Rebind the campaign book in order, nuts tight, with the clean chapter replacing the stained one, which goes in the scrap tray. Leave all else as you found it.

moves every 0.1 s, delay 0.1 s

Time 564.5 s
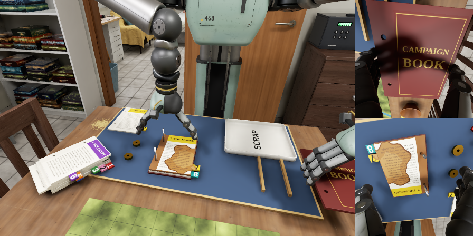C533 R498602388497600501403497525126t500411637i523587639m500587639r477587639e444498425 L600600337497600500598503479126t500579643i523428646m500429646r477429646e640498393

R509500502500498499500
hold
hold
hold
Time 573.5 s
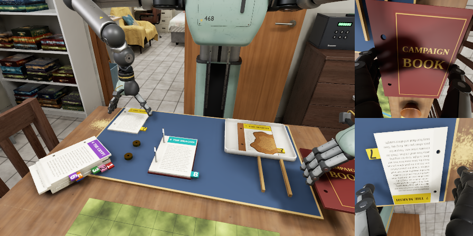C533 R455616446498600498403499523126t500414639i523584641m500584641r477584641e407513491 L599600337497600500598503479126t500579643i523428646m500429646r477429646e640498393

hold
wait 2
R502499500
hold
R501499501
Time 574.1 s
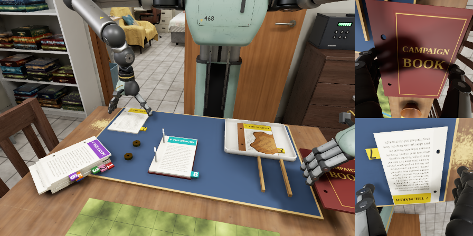C533 R455616446498600498403498523126t500414639i523584641m500584641r477584641e407513491 L599600337497600500598503479126t500579643i523428646m500429646r477429646e640498393

hold
hold
R498507501501500499500t500503502i500496502m500496502r500497502
R496514501502501499500t500507504i500493504m500493504r500493504
R497516501t500510506i500490506m500490506r500490506e501508495
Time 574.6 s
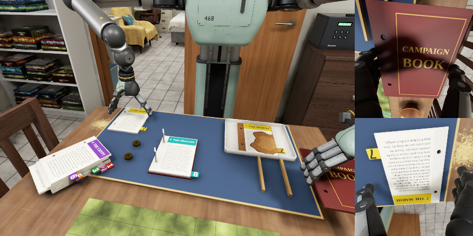C533 R455618446498600499403499523126t500415639i523583641m500583641r477583641e407513490 L599600337497600500598503479126t500579643i523428646m500429646r477429646e640498393

R499514501t500511504i500489504m500490504r500489504e501508496
R500508501t500510503i500489502m500489502r500489502e499501496
Rt500508502i500493501m500493501r500493501e500500497
R500500501500500500500t500505501i500494500m500494500r500494500
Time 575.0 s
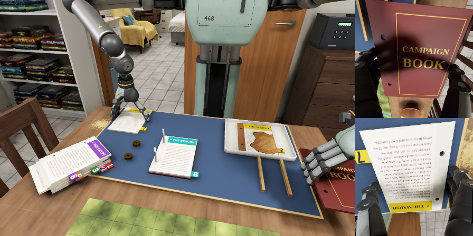C533 R454623446499600500403499524126t500424643i523571646m500572646r477571646e407515489 L599600337497600500598503479126t500579643i523428646m500429646r477429646e640498393

Rt500494498i500498501m500498501r500498501
Rt500497499i500496501m500497501r500496501
Rt500503502i500496502m500496502r500496502
Rt500510504i500491501m500491501r500491501
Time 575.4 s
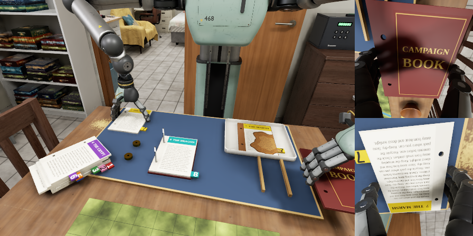C533 R454623446499600500403499524126t500422643i523569646m500569646r477569646e407515489 L599600337497600500598503479126t500579643i523428646m500429646r477429646e640498393

Ri500490501m500490501r500490501
R499501499500504499500t500508504
R497501498500508499500t500509504
R495501498500512500500i500494501m500494501
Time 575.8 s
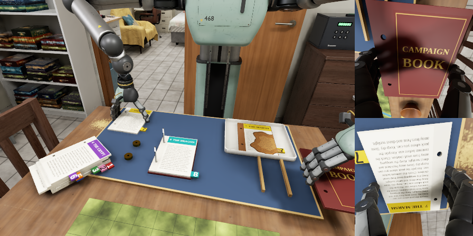C533 R453623445499600501403499526126t500422643i523565646m500565646r477565646e407515489 L599600337497600500598503479126t500579643i523428646m500429646r477429646e640498393

R492501498500515500500i500496501r500494501
R491501497500516499500
R490501497500516500500
R490501498500516500500
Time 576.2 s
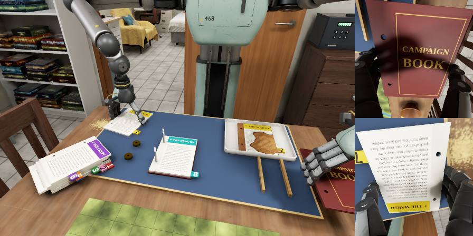C533 R450623443499600501412499547125t500421643i523563646m500563646r477563646e407515490 L600600337497600500598503479126t500579643i523428646m500429646r477429646e640498393

R491501498500516500500
R491501498500517500500
R491501497500517500500
R491501497500516500500
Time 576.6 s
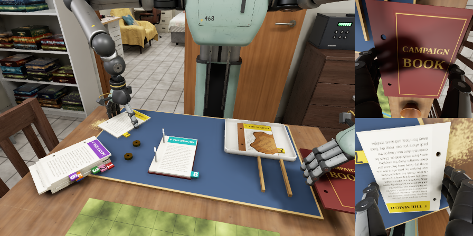C533 R447623442499600501425499566125t500421643i523563646m500563646r477563646e407515492 L599600337497600500598503479126t500579643i523428646m500429646r477429646e640498393

R490501498500516500500
R490501498500516500500
R491501498500516500500
R491501498500516500500
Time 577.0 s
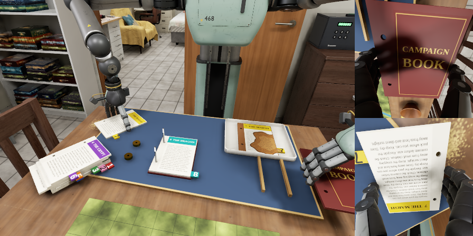C533 R443623440500600501442499581125t500421643i523563646m500563646r477564646e407515493 L599600337497600500598503479126t500579643i523428646m500429646r477429646e640498393

R491501497500516500500
R491501497499516501500
R491501497499516501500
R491501496500516500500
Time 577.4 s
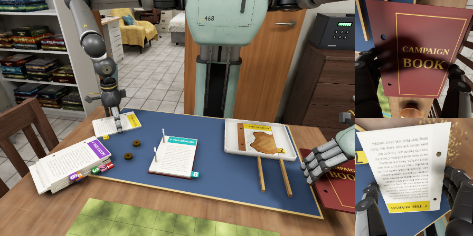C533 R439623439500600501462499592125t500421643i523564646m500564646r477565646e407515494 L599600337497600500598503479126t500579643i523428646m500429646r477429646e640498393

R492500496500516500500
R492500496500517501500e499497496
R491501496500517501500e500498495 Li500509503
R491500496500516500500e500498495
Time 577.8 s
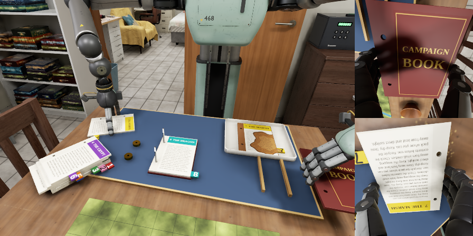C533 R436623437500600501484499599125t500421643i523564646m500564646r477565646e407514494 L599600337497600500598503479126t500579643i523428646m500429646r477429646e640498393

R492500496500515500500
R493501497500514501500
R494500497500511501500
R497500497499507500500
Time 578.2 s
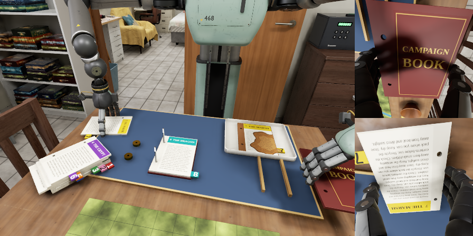C533 R433623436500600501502499600126t500422643i523565646m500566646r477565646e407514494 L599600337497600500598503479126t500579643i523428646m500429646r477429646e640498393

hold
hold
R500500499t500506503i500496501m500494501r500495501
R500499499t500502501i500499500m500498500r500498500
R499498499501500501500t500499500i500501500m500501500r500501500
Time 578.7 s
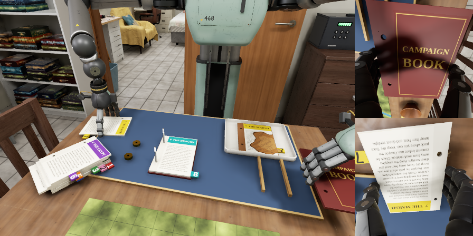C533 R432623435501600501507499600126t500422644i523565646m500565646r477565646e407514494 L599600337497600500598503479126t500579643i523428646m500429646r477429646e640498393

R496498499501499500500
R490498500i500501500m500502500r500501500
R484499501500500500500t500499499i500501500m500502500r500501500
R482500501t500497498i500503500m500503500r500503500
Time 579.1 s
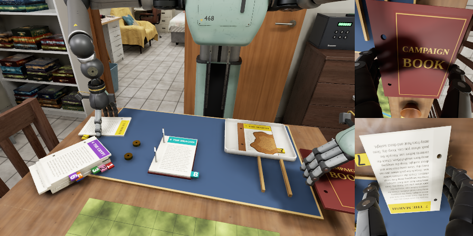C533 R429623434501600502507498600126t500421643i523566646m500567646r477566645e407514494 L599600337497600500598503479126t500579643i523428646m500429646r477429646e640498393

R484501500t500494496i500508500m500508500r500508500
R491502500t500494496i500512498m500511498r500512498
R498504500t500497498m500508498r500509498
R501504501t500499500i500504499r500504499
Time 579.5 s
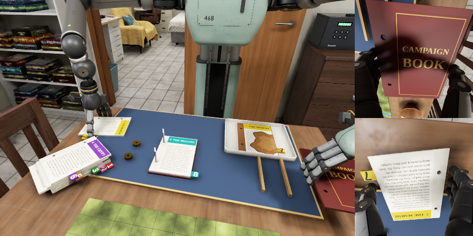C533 R423624434501600502507498600126t500418641i523573646m500573645r477573645e407514495 L599600337497600500598503479126t500579643i523428646m500429646r477429646e640498393

R501503501t500502501
Rt500503502
Rt500503502
Rt500503501
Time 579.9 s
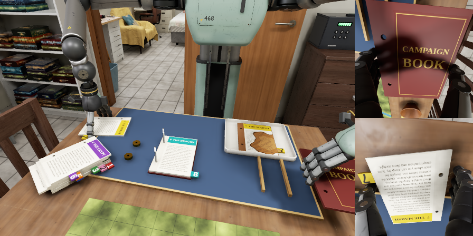C533 R423625434501600502507498600126t500417641i523579644m500579644r477579644e407514494 L599600337497600500598503479126t500579643i523428646m500429646r477429646e640498393

R501499501t500502501
Rt500503502i500496502m500499501r500498501
R500499499t500506503i500493502m500495503r500495503
R499499497500499500500t500509503i500490502m500492503r500491503
R499499498t500511502i500489501m500489502r500489502
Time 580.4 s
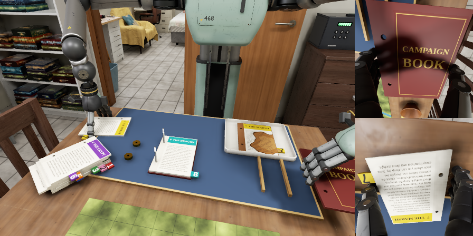C533 R423625434501600502507498600126t500421643i523576646m500578645r477577645e407514494 L599600337497600500598503479126t500579643i523428646m500429646r477429646e640498393

R500499501i500499501m500489501
Rt500495498i500499500m500501500r500500501
R501499503t500501501i500496501m500500501r500499501
Rt500508504i500492502m500496502r500495502
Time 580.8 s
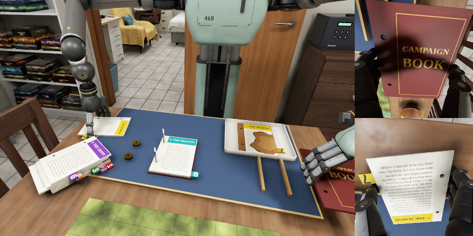C533 R422626434501600502506498600126t500424643i523571646m500570646r477571646e407514494 L599600337497600500598503479126t500579643i523428646m500429646r477429646e640498393

R501498502t500515506m500492503r500492502
R501492502t500514505r500494502
R501485502t500517506i500490501m500490501r500490501
R501477501
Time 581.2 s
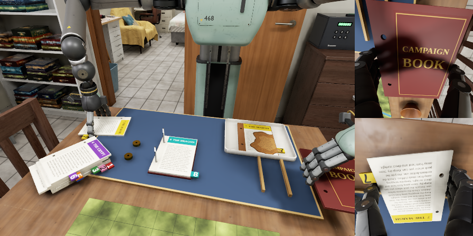C533 R422624434501600502506498600126t500425644i523569647m500570647r477570647e407514495 L599600337497600500598503479126t500579643i523428646m500429646r477429646e640498393

R501471499
R501471493500497500500t500516506i500492502m500492502r500492502
R500476485500494500500
R500486470500488500500
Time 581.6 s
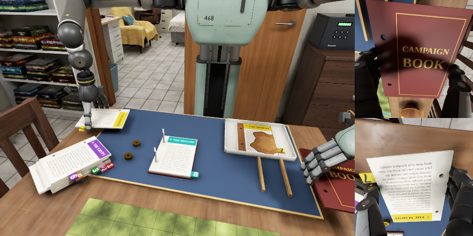C533 R422613433500600501504499600126t500424644i523568646m500568646r477568646e407513498 L599600337497600500598503479126t500579643i523428646m500429646r477429646e640498393

R500495455500482500500
R500499447501479500500e507492442
R500499443500477501500e512493440
R499499443499477501500e516495443
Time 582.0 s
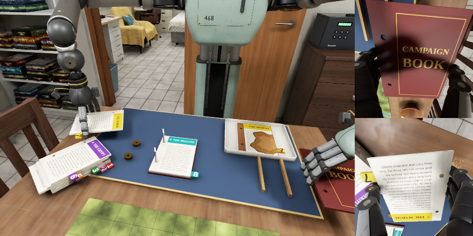C533 R422611415500600502480498598126t500424645i523568646m500569646r477569646e408510480 L599600337497600500598503479126t500579643i523428646m500429646r477429646e640498393

R500500444500477500500e519497443
R500498445499478500500e525497445
R500500451499480500500
R500504462499485501500
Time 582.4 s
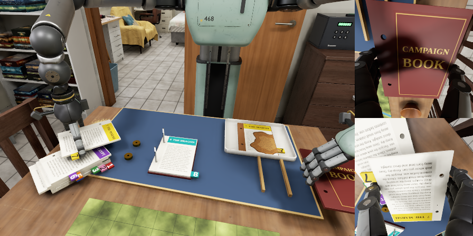C533 R421611390500600502448498585126t500424645i523568646m500569646r477569646e416508456 L599600337497600500598503479126t500579643i523428646m500429646r477429646e640498393

R500510477500491501500
R500512491499495500500
R500510499
R499506503
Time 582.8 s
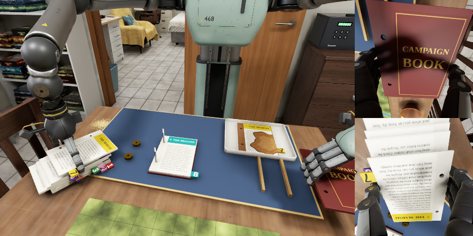C533 R421615378499600502434498575126t500424645i523568646m500569646r477569646e423510444 L599600337497600500598503479126t500579643i523428646m500429646r477429646e641498393

R500501502
R500501502501501501500
hold
hold
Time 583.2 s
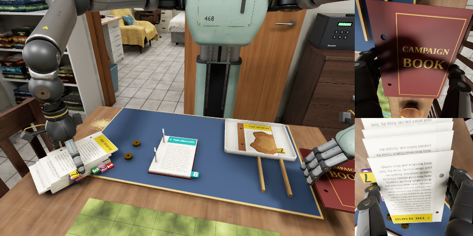C533 R421616378499600501434499575126t500424645i523568646m500568646r477569646e423511445 L599600337497600500598503479126t500579643i523428646m500429646r477429646e640498393

Rt500511504i500493502m500494502r500493502
R500500501t500504502i500498501m500498501r500498501
Rt500499500i500501500m500501500r500501500
R500498501
R500492502t500500499i500501500m500501500r500501500
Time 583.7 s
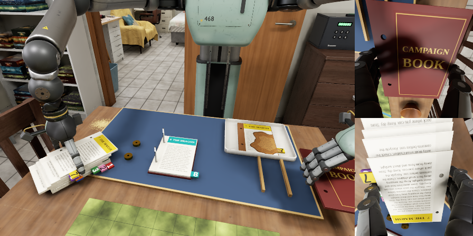C533 R421616378499600501434499575126t500422644i523569646m500569646r477570646e423511445 L599600337497600500598503479126t500579643i523428646m500429646r477429646e640498393

R502485502i500501500m500501500r500501500
R510479506500500500500t500497498i500503500m500503500r500503500
R517478511t500493496i500508498m500509497r500508497
R517484512t500491495i500512496m500511496r500511496
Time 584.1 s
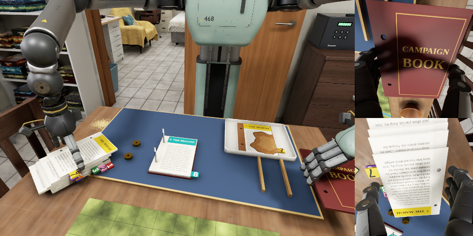C533 R423611379499600501434498575126t500422643i523571646m500571646r477572646e422508446 L599600337497600500598503479126t500579643i523428646m500429646r477429646e640498393

R515493510t500489493i500513494m500512494r500512494
R508498506t500491494i500510494m500509494r500510494
R503499502t500495496r500506496
Rt500499499
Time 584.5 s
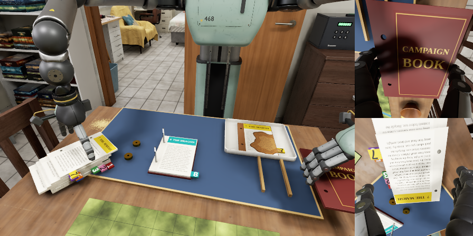C533 R428607382499600501434498575126t500412637i523584641m500584641r477584641e420507450 L599600337497600500598503479126t500579643i523428646m500429646r477429646e640498393

R501499501500499500500
Rt500501501
hold
R500500501t500502501i500499501r500498501
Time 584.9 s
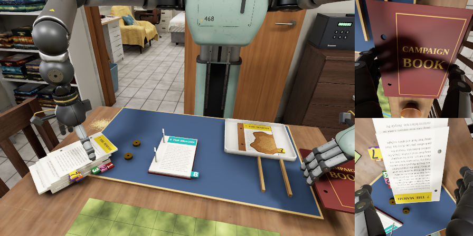C533 R428607382499600501434498575126t500411636i523587638m500587638r477587639e420506450 L599600337497600500598503479126t500579643i523428646m500429646r477429646e640498393

R499504502t500505504i500495504m500496503r500494504
R498510504t500508505i500492505m500493505r500491505
R498516504t500511507i500489507m500490507r500489507
R499519502t500512506i500489505m500489506r500489505
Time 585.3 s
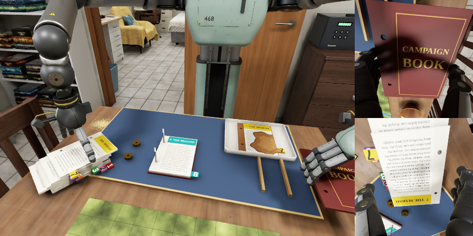C533 R428609383499600502434498575126t500414639i523583641m500584641r477582642e420508450 L599600337497600500598503479126t500579643i523428646m500429646r477429646e640498393

R500516501t500512504i500488503m500488504r500489503
R501510501t500510502i500488501m500488502r500489501
R501504501t500503500i500494500m500494500r500497500
Rt500495499i500498501m500500501r500499501
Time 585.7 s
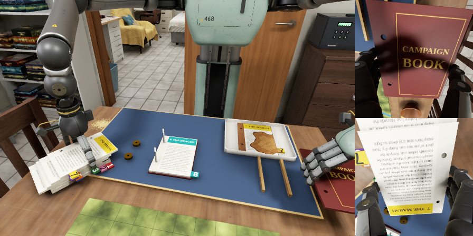C533 R428616383499600501434498575126t500425644i523569646m500570646r477570646e420511449 L599600337497600500598503479126t500579643i523428646m500429646r477429646e640498393

R500501502t500502502i500496502m500498502r500496502
Rt500510504i500494503m500495503r500493503
R500499502t500514505i500494502m500492502r500494502
R499499502t500517506i500490501m500489501r500491501
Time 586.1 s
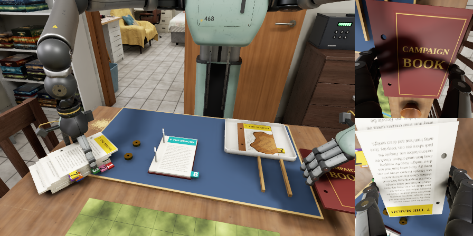C533 R427617383499600501434498575126t500423644i523569647m500569647r477569647e420511449 L599600337497600500598503479126t500579643i523428646m500429646r477429646e640498393

Ri500490501r500490501
R500498502r500491501
R501492501t500516506i500492502m500492502
R503484501r500493502
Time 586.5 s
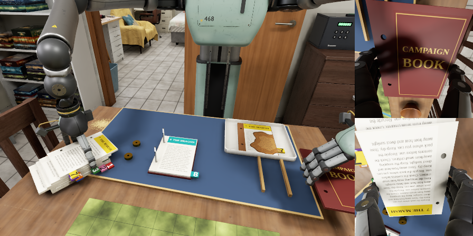C533 R427617384499600501434499575126t500423644i523567646m500567647r477567646e420511449 L599600337497600500598503479126t500579643i523428646m500429646r477429646e640498393

R512477501500498500500
R524475502500495500500
R539475502500491500500
R551478503500489500500e509487488
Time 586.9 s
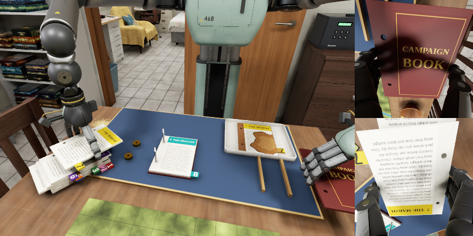C533 R434607384499600501430499571126t500423644i523568646m500568647r477568646e419507450 L599600337497600500598503479126t500579643i523428646m500429646r477429646e640498393

R559484503500487500500e514486481
R561490503501487500500e519486475
R561495503501487500500e522491472
R562498504500486500500e524497472
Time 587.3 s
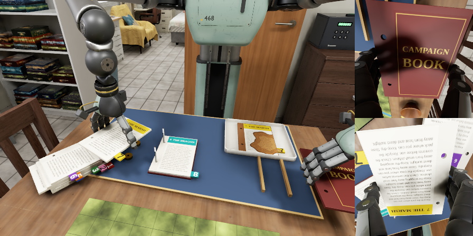C533 R459602385498600501417498556126t500423644i523568646m500568647r477568646e424501444 L599600337497600500598503479126t500579643i523428646m500429646r477429646e640497393

R562499503500486500500e527498471
R561499504500487500500
R562499504500487499500
R560499503500487499500
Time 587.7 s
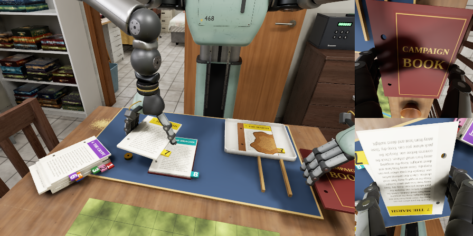C533 R486602386498600501408497538126t500423644i523568646m500568647r477568646e435500432 L599600337497600500598503479126t500579643i523428646m500429646r477429646e640498393

R555499503500488500500
R547500503500489500500e536495478
R528506503500493499500e527492486
R511510502e514499493
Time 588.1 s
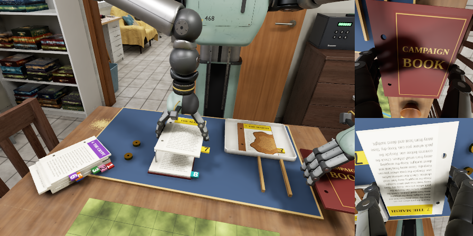C533 R509602387498600501402497521126t500423644i523568646m500568647r477568646e451499420 L600600337497600500598503479126t500579643i523428646m500429646r477429646e640498393

R501507501
hold
hold
hold
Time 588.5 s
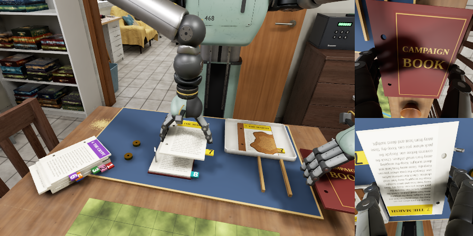C533 R510605387498600501402498521126t500423644i523568646m500568647r477568646e454499419 L599600337497600500598503479126t500579643i523428646m500429646r477429646e640498393

hold
R500499501
R499499501
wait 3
R495499502
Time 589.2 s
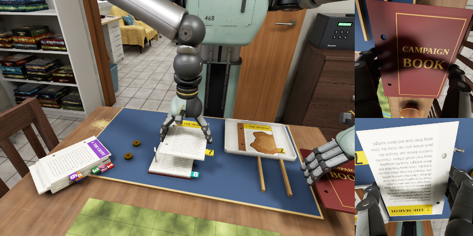C533 R510605387498600501402498521126t500423644i523568646m500568647r477568646e454499419 L600600337497600500598503479126t500579643i523428646m500429646r477429646e640498393

R489499503
R482499504499499499500
R479500505499499498500
R483501504499500498500
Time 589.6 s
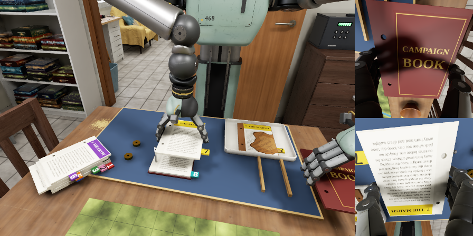C533 R506605388499600500402499520126t500423644i523568646m500568647r477568646e450499421 L600600337496600500598504479126t500579643i523428646m500429646r477429646e640498393

R489502503
R495501502
hold
hold
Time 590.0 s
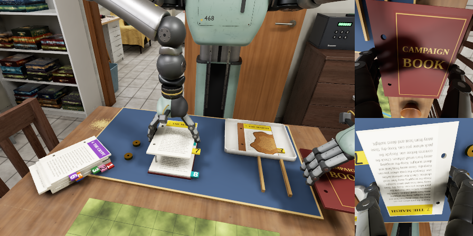C533 R501606389501600500402501520126t500423644i523568646m500568647r477568646e445499424 L599600337497600500598503479126t500579643i523428646m500429646r477429646e640498393

hold
hold
R499501501
R499502501
R500504501
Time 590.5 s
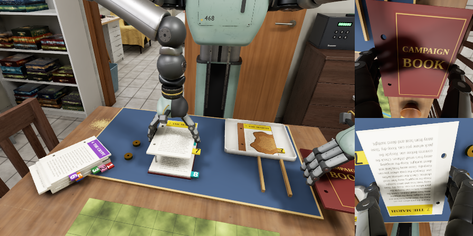C533 R501606388500600500402501520126t500423644i523568646m500568647r477568646e445500424 L600600337497600500598503479126t500579643i523428646m500429646r477429646e640498393

R500504501
R500499501
hold
hold
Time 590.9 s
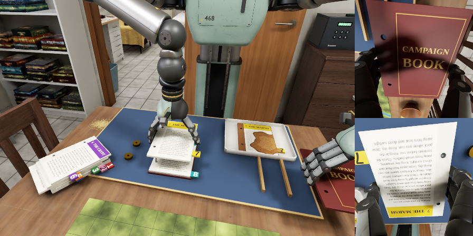C533 R501607388500600500402500520126t500423644i523568646m500568647r477568646e445500424 L600600337497600500598503479126t500579643i523428646m500429646r477429646e640498393

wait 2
Rm500490502
hold
R499498502
R499496502
hold
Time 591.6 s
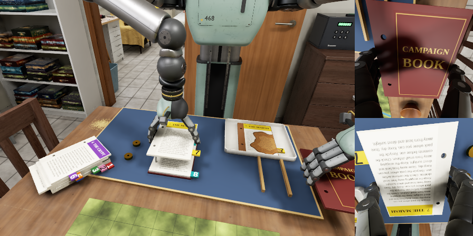C533 R501607388501600500402501520126t500423644i523568646m500567647r477568646e445500424 L600600337497600500598503479126t500579643i523428646m500429646r477429646e640498393

R499498501500500499500
R499499502
R499500502
R500502501
